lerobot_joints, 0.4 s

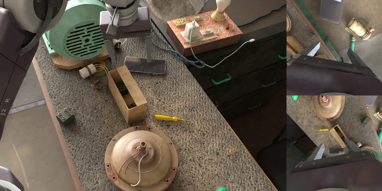R joints 5 44 75 -7 55 -24, 543 -259 273, 10 -11 -99, -37 92 -14, 81. L joints -7 17 108 1 55 7, 400 141 326, 0 -1 -100, 0 100 -1, 110. Torso joints 776. Camera 43 -435 829, 57 15 -81, 33 -94 5
{"right_j1.pos": 5.4, "right_j2.pos": 43.9, "right_j3.pos": 75.2, "right_j4.pos": -7.0, "right_j5.pos": 54.8, "right_j6.pos": -23.7, "right_grip.pos": 74, "left_j1.pos": -7.5, "left_j2.pos": 17.2, "left_j3.pos": 108.1, "left_j4.pos": 0.5, "left_j5.pos": 54.6, "left_j6.pos": 7.2, "left_grip.pos": 100, "t1.pos": 775.9}

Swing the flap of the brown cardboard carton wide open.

{"right_j1.pos": 0.3, "right_j2.pos": 54.2, "right_j3.pos": 76.0, "right_j4.pos": -17.3, "right_j5.pos": 39.9, "right_j6.pos": -26.1, "right_grip.pos": 65, "left_j1.pos": -6.2, "left_j2.pos": 17.0, "left_j3.pos": 108.3, "left_j4.pos": -0.1, "left_j5.pos": 54.7, "left_j6.pos": 6.2, "left_grip.pos": 100, "t1.pos": 775.9}
